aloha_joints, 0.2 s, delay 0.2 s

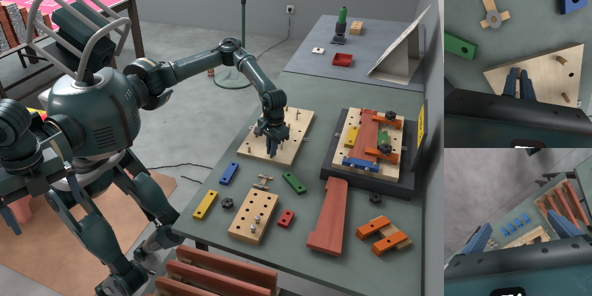R joints 159 66 -124 99 -60 115 -133, 350 -377 1087, 1 0 -100, 26 97 1, 110. L joints 112 56 -120 93 -79 79 -77, 486 334 824, 0 1 -100, -94 34 1, 9. Torso joints 253. Base. Camera 926 -588 1605, -46 65 -60, 83 56 -3
[1.952, 0.976, -2.089, 1.625, -1.371, 1.373, -1.346, 0.08, 2.767, 1.148, -2.167, 1.729, -1.045, 2.005, -2.323, 1.00, 0.253, 0.000, 0.000, 0.000]

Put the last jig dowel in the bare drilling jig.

[1.942, 0.976, -2.090, 1.627, -1.378, 1.363, -1.344, 0.21, 2.767, 1.148, -2.167, 1.729, -1.045, 2.005, -2.323, 1.00, 0.253, 0.000, 0.000, 0.000]
